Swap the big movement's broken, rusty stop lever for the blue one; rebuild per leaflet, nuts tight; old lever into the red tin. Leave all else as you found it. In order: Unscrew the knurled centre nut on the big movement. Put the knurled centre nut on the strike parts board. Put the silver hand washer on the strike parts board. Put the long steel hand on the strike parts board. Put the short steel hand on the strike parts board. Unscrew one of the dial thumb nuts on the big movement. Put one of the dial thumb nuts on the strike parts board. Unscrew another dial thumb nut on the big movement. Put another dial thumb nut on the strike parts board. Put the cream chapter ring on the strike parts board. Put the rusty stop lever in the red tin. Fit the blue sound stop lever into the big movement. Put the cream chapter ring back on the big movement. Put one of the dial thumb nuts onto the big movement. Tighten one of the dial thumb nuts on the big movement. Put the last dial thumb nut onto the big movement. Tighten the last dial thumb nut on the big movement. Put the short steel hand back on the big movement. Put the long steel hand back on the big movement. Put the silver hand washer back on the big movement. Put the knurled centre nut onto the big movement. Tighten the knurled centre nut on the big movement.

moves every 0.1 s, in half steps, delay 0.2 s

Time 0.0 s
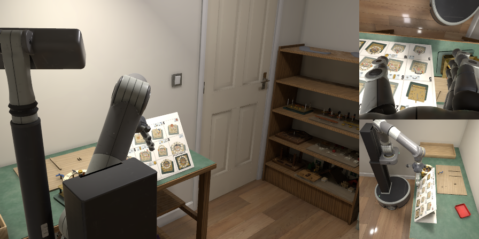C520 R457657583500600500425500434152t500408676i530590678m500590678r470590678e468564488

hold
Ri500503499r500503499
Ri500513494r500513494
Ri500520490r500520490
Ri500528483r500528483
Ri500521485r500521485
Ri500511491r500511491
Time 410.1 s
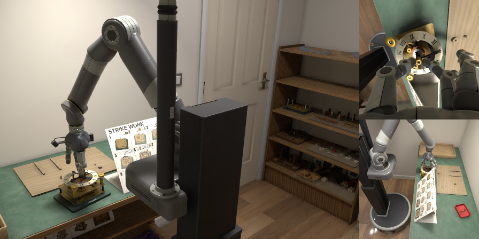C520 R401670567500600500462500593013t500480676i530597675m500516678r470600674e454525534

R504500501500602500500
R504500501500600500500
R504500501500600500500
R504500499500602500500
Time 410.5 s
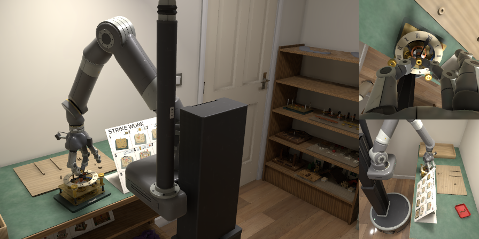C520 R401670567500600500540500592012t500480676i530595676m500516678r470600674e451526528

R504500499500602500500
R502500499500578500500
R502500499500536498500
hold
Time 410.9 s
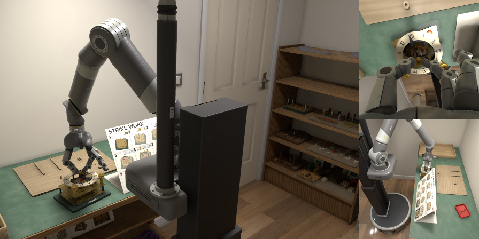C520 R401670567500600499593500536012t500480676i530595676m500516678r470600674e448527520

hold
R502498500500496500500t500507498m500492497
R502496500500492500500t500502499m500497499
R502496500500476500500t500499500m500501500
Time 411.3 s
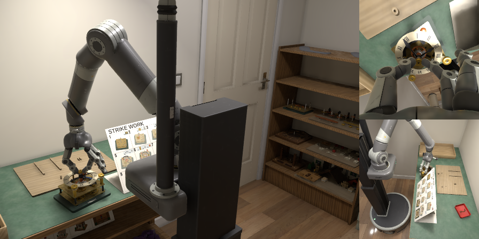C520 R401671567500600500598500521012t500480676i530595676m500516678r470600674e446528518

R502498500500458500500t500498500m500502500
R502498500500430500500t500497500m500503500
R502498500500404500500t500496500m500504500
R500500500500394500500t500496499i500514493m500505500r500512493
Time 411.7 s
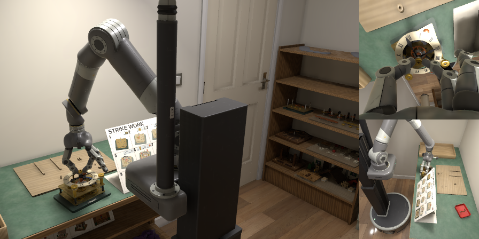C520 R401670567500600500593500538016t500478676i530595676m500517678r470600674e448527520

R498500501500394500500t500498499i500520489m500504500r500514491
R498500501500394500500i500520488r500512492
R498498500500394500500i500515489r500509493
R500498500498394500500i500510492m500501500r500510492
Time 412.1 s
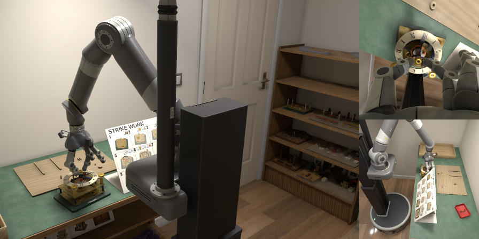C520 R401670567500600500539500592025t500474676i530607670m500522678r470610669e451525527

R500500500498394500500i500507494r500509492
R500502500500394500500
R500500498500394500500i500502498r500503497
R500498498500394500500
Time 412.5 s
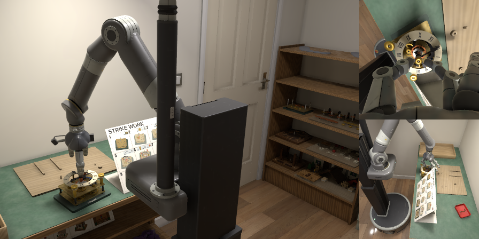C520 R401670567500600500459500591026t500474676i530622659m500523678r470621660e455524535

R500500500500396500500r500501499
R500500500500394500500
R500500500500394500500
R500500500500394498500
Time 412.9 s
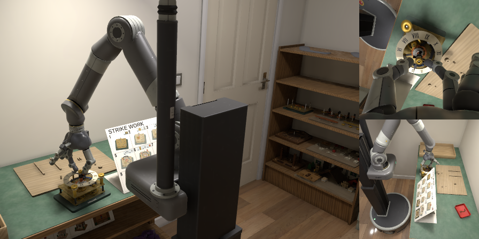C520 R401670567500600500405500531026t500474676i530624657m500523678r470624657e458524541

R500500498500394498500
R500500498498396500500
R502500499498396500500
R502500500500394500500
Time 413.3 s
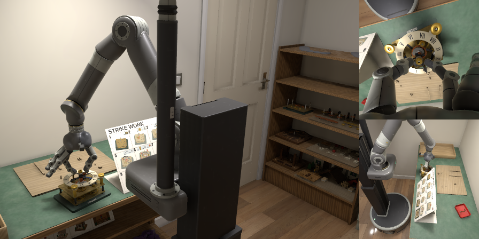C520 R401670566500600501413500451026t500474676i530624657m500523678r470624657e461525548

R500500500500394500500
R500502500500394500500e511506523
R502502500500394500500
R502502499500394500500
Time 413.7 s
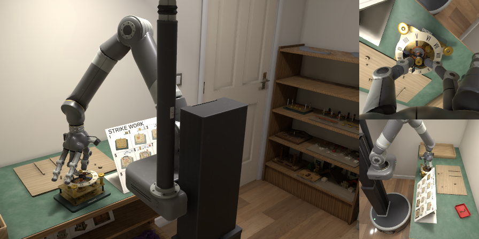C520 R401670566500600500477500403026t500474676i530624657m500523678r470624657e465526555

R502502500500402500500
R501502502500440500500
R500500500
hold
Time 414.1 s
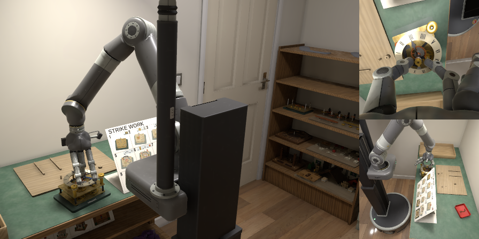C520 R401670566500600500554500416026t500474676i530624657m500523678r470624657e467528560

hold
R500500500500500500500t500504500m500496500
Rm500495500
R500500500t500504500m500495500
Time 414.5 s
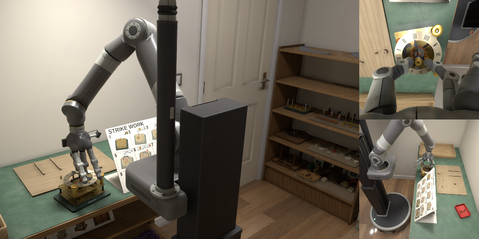C520 R401670566500600500561500420026t500474676i530624657m500523678r470624657e468528561

Rt500504500m500495500
Rt500499500m500495500
Rt500499500m500495500
Rt500501500m500499500
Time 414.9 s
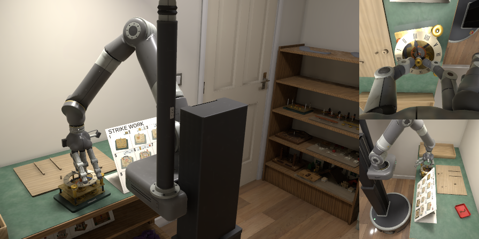C520 R401670566500600500561500421017t500478676i530624657m500518678r470624657e468528561

Rt500505499i500498502m500496498r500498502
Rt500507498i500493506m500493497r500494505
Rt500505498i500493506m500495497r500493506
R500500500500508500500t500505499i500492506m500494498r500492506
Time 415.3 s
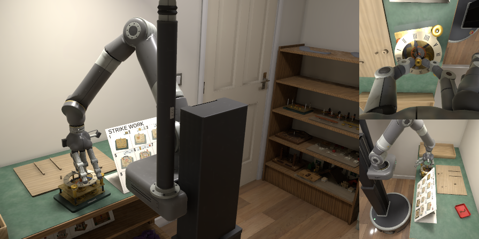C520 R401670566500600500561500421014t500478676i530623658m500516678r470624658e468528561

R500500500500544500500i500492506r500492506
R500498498500582500500i500492506m500493498r500492506
R499498498500600500500t500505498i500492505m500492497r500492505
R498500500500602500500t500506498i500492505m500491497r500492505
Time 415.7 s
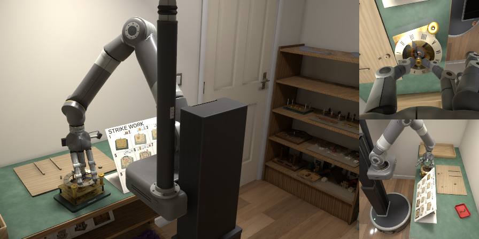C520 R401670566500600500540500409014t500479676i530614666m500516678r470614665e467528560

R500500502500602500500t500507497i500492505m500490496r500492505
R500498502500602500500t500508497i500492505m500489496r500492505
R500498502500602500500r500492504
R500500502500602500500r500493503
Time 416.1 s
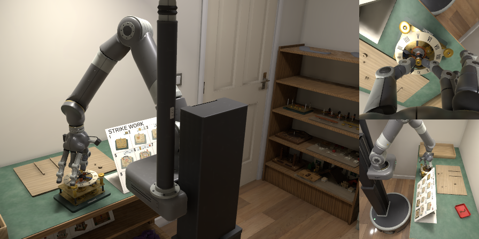C520 R401670566500600500463500407013t500479676i530604672m500516678r470604671e464526554

R500500502502602500500r500494503
R500498502502602500500
R500498502500602500500
R500500502500600500500
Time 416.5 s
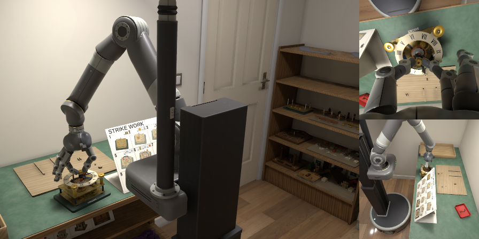C520 R401670566500600500408500461013t500480675i530600675m500516678r470596676e461525547

R501500502500600500500
R501498502500602500500
R501500502500602500500
R501500502500602500500
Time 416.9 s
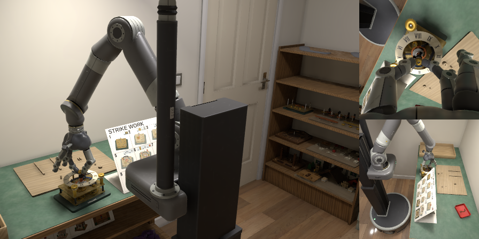C520 R401670567500600500407500538013t500480675i530599675m500516678r470595676e458525542

R503498503500602500500
R503500503500602500500
R504500501500600500500e484502463
R504500501500602500500
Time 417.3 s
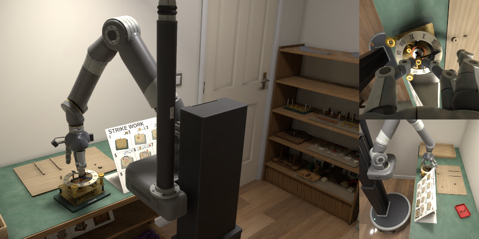C520 R401670567500600500462500593013t500479676i530599675m500516678r470595677e455525536

R504500501500602500500
R504500499500602500500
R504500499502600500500
R502500499502600500500
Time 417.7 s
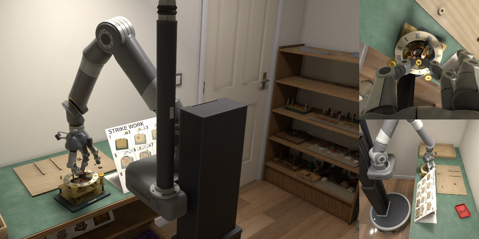C520 R401671567500600499539500592013t500479676i530599675m500515678r470595677e451526528

R502500499500602500500
R502500499500594500500
R502500499500558500500
hold
